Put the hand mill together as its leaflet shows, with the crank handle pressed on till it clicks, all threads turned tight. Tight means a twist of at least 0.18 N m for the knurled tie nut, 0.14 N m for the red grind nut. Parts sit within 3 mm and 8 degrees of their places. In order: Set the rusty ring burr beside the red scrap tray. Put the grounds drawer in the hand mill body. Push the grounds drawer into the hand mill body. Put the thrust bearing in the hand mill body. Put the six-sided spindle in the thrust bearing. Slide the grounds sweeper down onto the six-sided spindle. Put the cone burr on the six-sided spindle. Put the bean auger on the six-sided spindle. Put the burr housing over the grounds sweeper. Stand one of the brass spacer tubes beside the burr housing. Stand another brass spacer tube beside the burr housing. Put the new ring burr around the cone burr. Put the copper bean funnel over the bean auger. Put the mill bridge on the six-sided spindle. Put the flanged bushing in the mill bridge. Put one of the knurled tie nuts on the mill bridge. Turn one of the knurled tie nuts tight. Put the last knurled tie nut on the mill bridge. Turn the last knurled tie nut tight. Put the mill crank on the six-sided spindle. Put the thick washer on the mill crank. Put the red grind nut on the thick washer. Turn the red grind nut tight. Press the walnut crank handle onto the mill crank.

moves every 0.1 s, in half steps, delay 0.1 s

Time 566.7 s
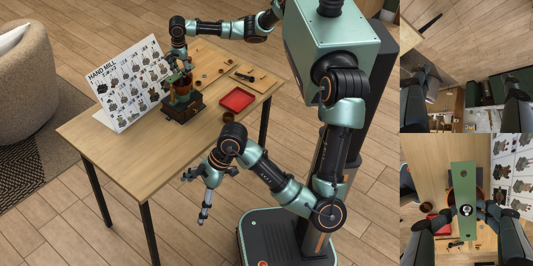C547 R470790615499600500428499569030t500476645i512523647m488523646e550734613 L488743415457589488527500404126t500575645i512426647m488426647e574737400

R503510500501500502500
R503506500
R503506500
R502504499
R502504499
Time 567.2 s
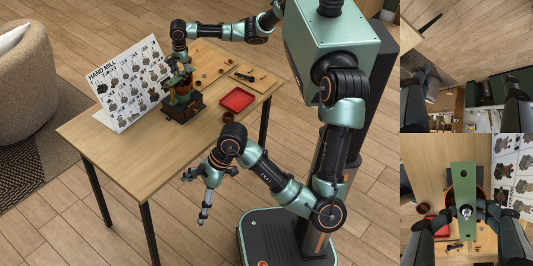C547 R470794616499600501427498569030t500476645i512523647m488523646e551735612 L488743415457589488527500404126t500575645i512426647m488426647e574737400

hold
hold
hold
R503504500
R503510500
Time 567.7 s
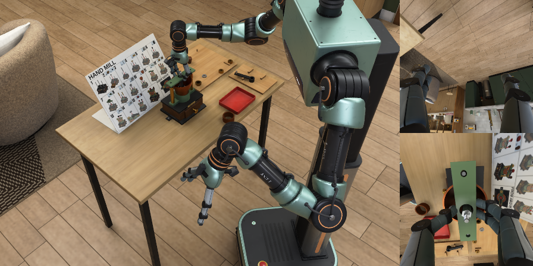C547 R470795616499600501427498569030t500476645i512523647m488523646e551736612 L488743415457589488527500404126t500575645i512426647m488426647e574737400

R502512499
R502510499
R502506499
hold
hold
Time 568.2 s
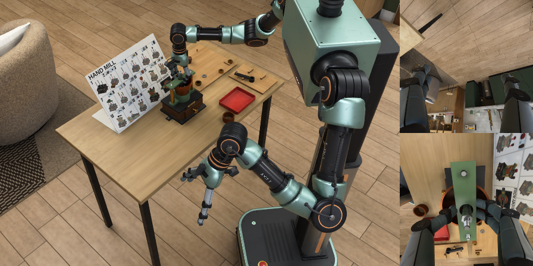C547 R470798616499600501427498569030t500476645i512523647m488523646e550736610 L488743415457589488527500404126t500575645i512426647m488426647e574737400

R503496500
hold
hold
R503496500
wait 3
Rt500513496i500489497m500489497
R503496500t500501500i500499500m500499500
Rt500499500i500501500m500501500
Rt500498500i500503500m500503500
Rt500497500i500504500m500504500
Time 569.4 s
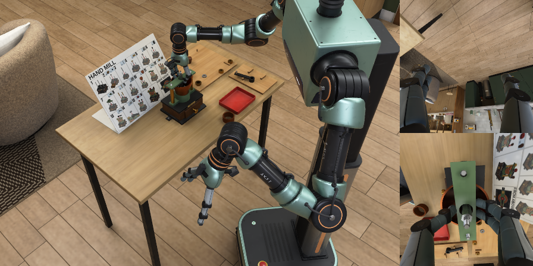C547 R470798616499600501427498569033t500474646i512524647m488524647e551736611 L488743415457589488527500404126t500575645i512426647m488426647e574737400

R503496500t500495500i500506500m500506500
R503488500t500495500m500504500
R503478500t500499500i500501500m500501500
R503462500
R506450501500502500500t500501500
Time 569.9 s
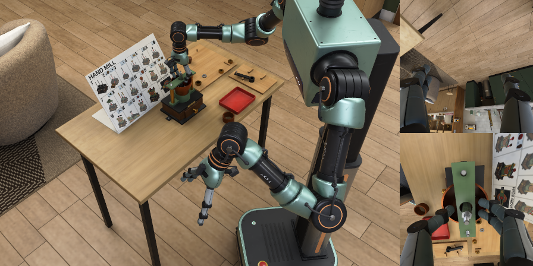C547 R470796616499600501427498569044t500469645i512530647m488530647e551736612 L488743415457589488527500404126t500575645i512426647m488426647e574737400

R518448511500510500500
R533454520499514498500
R538468524499516498500
R532486519499514498500
R518494511
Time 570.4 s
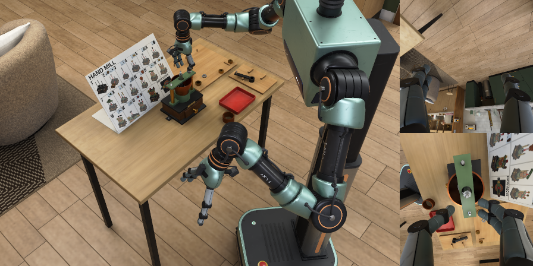C547 R475784620499600501434498575042t500470645i512529647m488529647e556729621 L488743415457589488527500404126t500575645i512426647m488426647e574737400

hold
hold
hold
B500499500
B496495504
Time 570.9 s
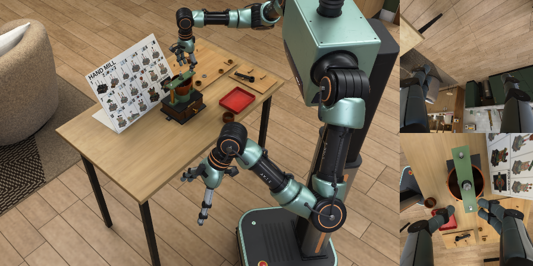C547 R477784621500600501436499577042t500470645i512529647m488529647e557727624 L488743415457589488527500404126t500575645i512426647m488426647e574737400

B489486512
B481475521
B474464528
B469457533
B465451538
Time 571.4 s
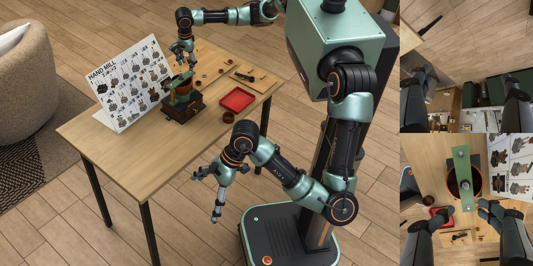C547 R477784623500600501432499573042t500470645i512529647m488529647e558727632 L499743418458589486532500405126t500575645i512426647m488426647e587736409

B463448541
B463448541
B465450540
B468454537
B473462531
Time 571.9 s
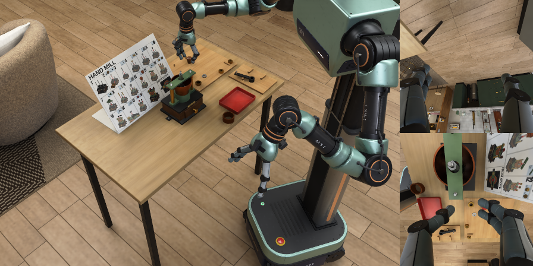C547 R478784635499600501422499562042t500470645i512529647m488529647e555727654 L529743436460589479546500411126t500575645i512426647m488426647e617737438

B478470524
B484479517
B492490509
hold
hold
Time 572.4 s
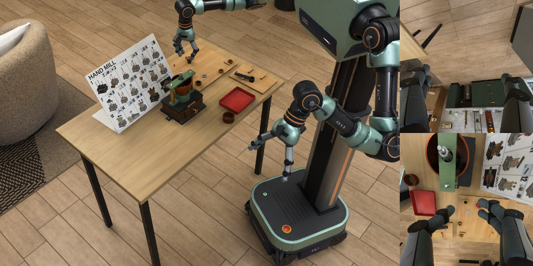C547 R477784641499600500417499556042t500470645i512529647m488529647e552727665 L545742447462589476553499415126t500575645i512426647m488426647e631736455

hold
hold
hold
hold
hold
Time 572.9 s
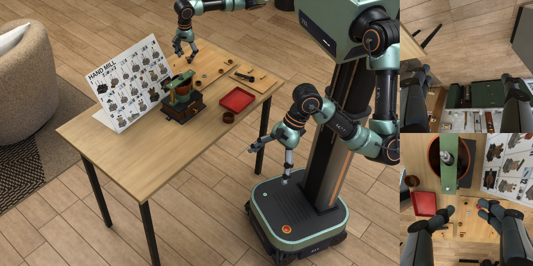C547 R476784639500600501417499556042t500470645i512529647m488529647e552727665 L544743445462589476553500415126t500575645i512426647m488426647e631737455

hold
hold
R509522508500506500500
R518546521500512500500
R526568531500518500500
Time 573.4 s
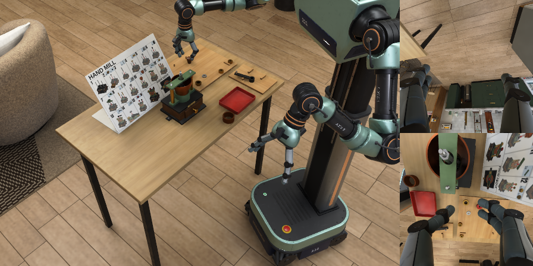C547 R476784640499600501417499556042t500470645i512529647m488529647e553727665 L544743445462589476553500415126t500575645i512426647m488426647e631737455

R529578535498520501500
R529584535498522501500
R528582534500522500500
R529584531500520500500
R528584527500520500500
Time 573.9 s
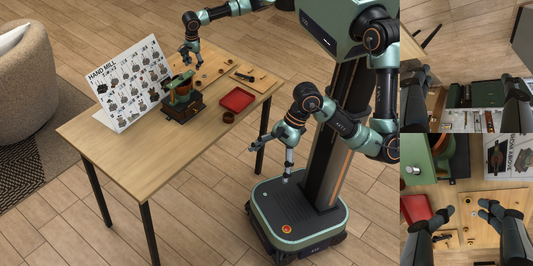C547 R484807650500600500430500571042t500470645i512529647m488529647e560731665 L544743446462589476553500415126t500575645i512426647m488426647e631737455

R522574523501518502500
R517562520501516502500
R512550513500514500500
R508536507500510500500
R504520502
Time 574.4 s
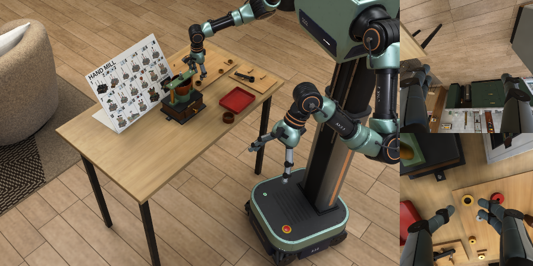C547 R489826655500600500442500582042t500470645i512529647m488529647e562736660 L544743446462589476553500415126t500575645i512426647m488426647e631737455

hold
hold
hold
R503502500500506500500
R501508502500512500500
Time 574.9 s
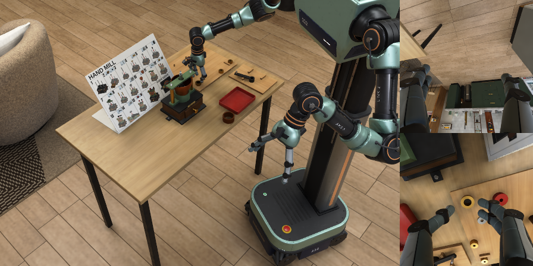C547 R489829656500600500444500583042t500470645i512529647m488529647e561737658 L544743446462589476553500415126t500575645i512426647m488426647e631737455

R500512500501516502500
R501512502501516502500
R501512502498514501500
R503512500498514501500
R502516499500510500500
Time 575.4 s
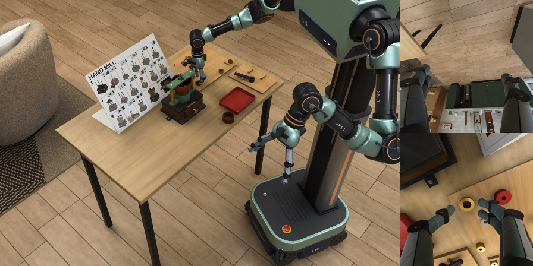C547 R489832656500600500456500590042t500470645i512529647m488529647e560738656 L544743446462589476553500415126t500575645i512426647m488426647e631737455

R502520499500506500500t500504500i500495500m500496500
R502518499t500505500i500494500m500495500
R503514500t500505500i500494500m500495500
Rt500505500i500494500m500495500
Rt500505500i500494500m500495500
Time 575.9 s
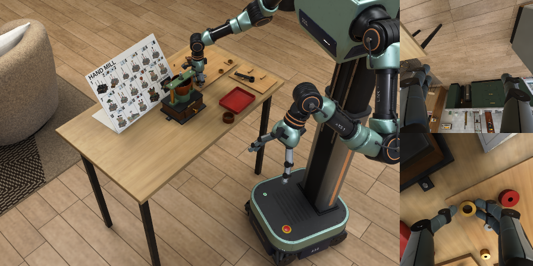C547 R489837656500600500460500592032t500475645i512523647m488524647e558739653 L544743446462589476553500415126t500575645i512426647m488426647e631737455

Rt500505500i500494500m500495500
Rt500502500i500494499m500495500
Rt500503499i500497499m500498500
Rt500510496i500493497m500494498
Rt500516494i500489496m500490496
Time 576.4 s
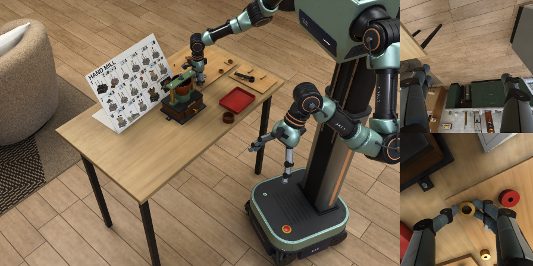C547 R489837656500600500460500591025t500477646i512519647m488521647e558739653 L544743446462589476553500415126t500575645i512426647m488426647e631737455

Rt500517493i500488495m500488495
R501488502t500516494i500487496
R501478502m500488496
R501472502t500511497i500491497m500492498
R503474500
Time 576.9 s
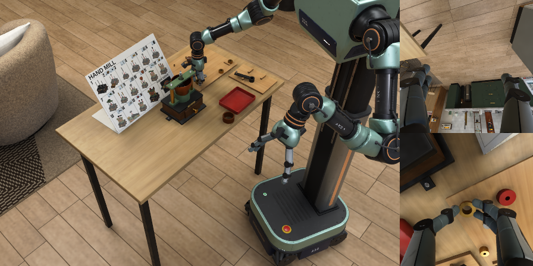C547 R489835656500600500460500591023t500479645i512518647m488520646e559739654 L544743446462589476553500415126t500575645i512426647m488426647e631737455

R502482499
hold
hold
hold
hold
R499468496
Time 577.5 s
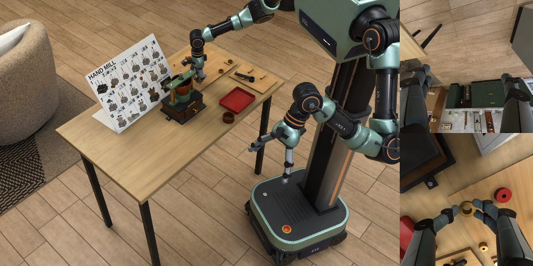C547 R489832656500600500460500591023t500479645i512518647m488520646e560738656 L544743446462589476553500415126t500575645i512426647m488426647e631737455

R497436490500498500500
R491412482500494500500t500512496m500491497
R485400471500494500500t500514495i500489497m500490497
R479396463500494500500t500515494i500488496m500488496
R476398455499494498500t500516494
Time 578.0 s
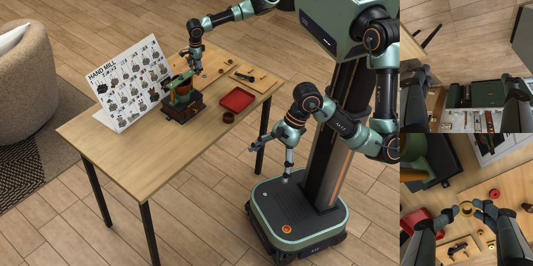C547 R486812651499600500456500590023t500479645i512518647m488520646e562733664 L544743446462589476553500415126t500575645i512426647m488426647e631737455

R474402449499492498500i500487495
R471406442499490498500
R472416433499488498500
R470424425499486498500t500513495i500489496m500490496
R467434417502480499500t500511496i500491497m500492497
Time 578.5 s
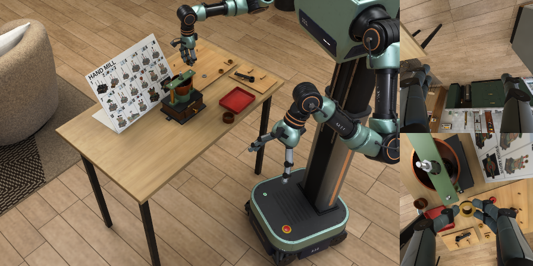C547 R478788636500600500448501586023t500480645i512518647m488520646e555731663 L544743446462589476553500415126t500575645i512426647m488426647e631737455

R465448411502476499500
R471468422500474500500
R478484441500472500500
R490498467500478500500
R498506487500484500500
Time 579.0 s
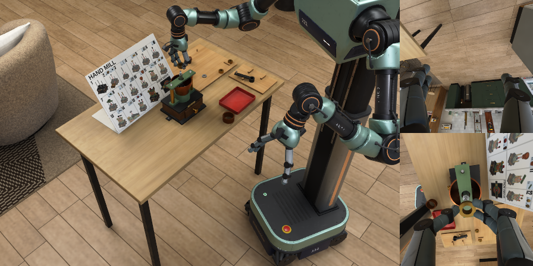C547 R470779616501600500430501572023t500479645i512518647m488520646e544737642 L544743445462589476553500415126t500575645i512426647m488426647e631737455

R502506499
R503502500498496501500
hold
R501498502500500500500
hold
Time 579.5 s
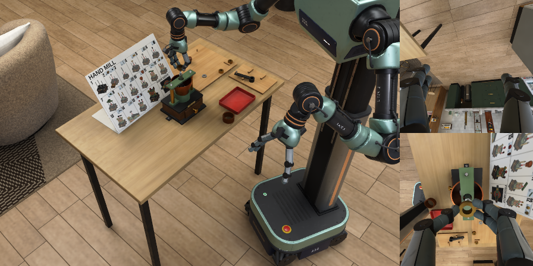C547 R470780615501600500426501568023t500479645i512518647m488520646e544738640 L544743446462589476553500415126t500575645i512426647m488426647e631737455

R503500500
R504514502
R504528505498502501500
R502528503
R501518502498500501500
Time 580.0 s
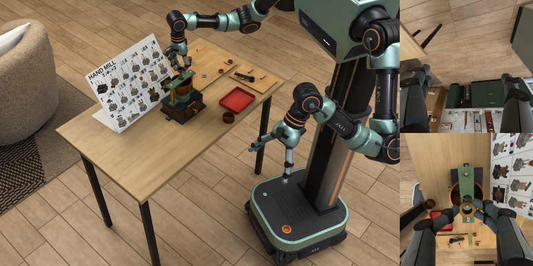C547 R470785616501600499427501568023t500479645i512518647m488520646e544739640 L544743446462589476553500415126t500575645i512426647m488426647e631737455

R501510502
R503508500
R503508500
R503506500
hold
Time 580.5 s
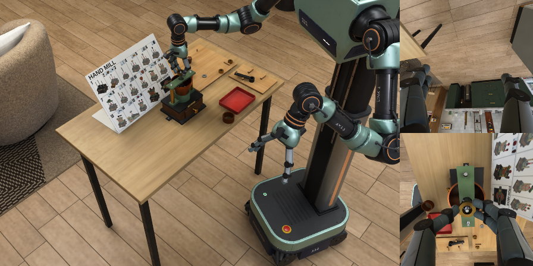C547 R470788616501600499427501568023t500479645i512518647m488520646e545739639 L544743446462589476553500415126t500575645i512426647m488426647e631737455

R503500500
hold
hold
R501512502
R503524500
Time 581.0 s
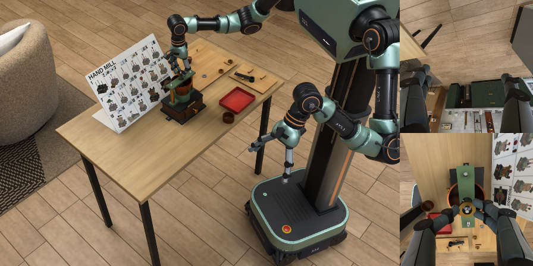C547 R470789616501600499427501568023t500479645i512518647m488520646e546739639 L544743446462589476553500415126t500575645i512426647m488426647e631737455

R503524500
R503516500
R501510502
R501508502
hold
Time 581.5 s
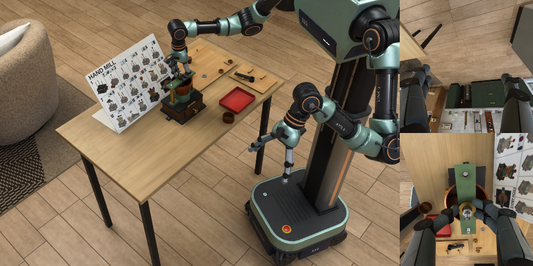C547 R470794616501600499427501568023t500479645i512518647m488520646e546740638 L544743446462589476553500415126t500575645i512426647m488426647e631737455

hold
hold
Rt500506498i500495499m500496499
R503496500t500501500i500499500m500499500
Rt500499500i500501500m500501500
R503496500t500497500i500503500m500503500
